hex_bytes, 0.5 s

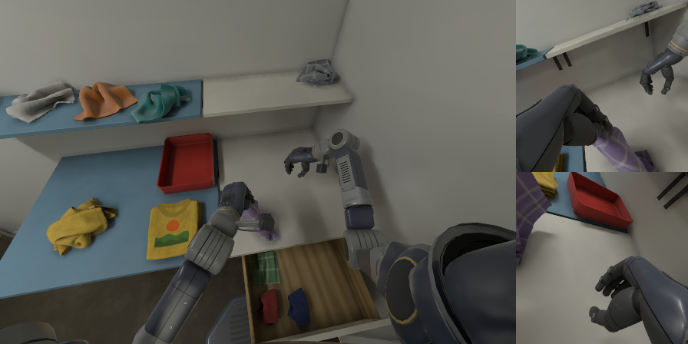R 144 617 473, -4 100 -1, -88 -3 48, 25, tips 15 26 124, 21 67 126, 4 67 125, -12 67 122, -28 69 110. L -24 504 285, 32 88 34, 16 31 -94, 0, tips 11 -52 121, 21 -44 123, 3 -54 129, -13 -47 122, -28 -49 110. Base. Head -10 52. Camera 1491, 0 79 61, 100 0 0

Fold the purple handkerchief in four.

99A88D87D8207EC643FFF81D90A7967FA7697C98007BD7E180080080080080080071681180C7CF82E7FCFEC800800800800800800800800800800800800800800800800800800800800
